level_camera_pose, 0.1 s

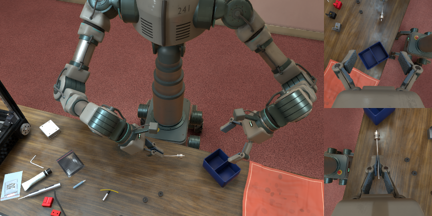R -17 713 411, 66 75 -1, -5 2 -100, 2. L 189 656 407, -62 78 -4, -6 1 100, 96. Base. Camera 793, 0 76 64, 100 1 0
R496678353566575499495502400002 L547664352438578496494501600096 B500500500

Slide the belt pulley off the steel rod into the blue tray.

R508678352566575501500501400000 L545668352438578495494501600096
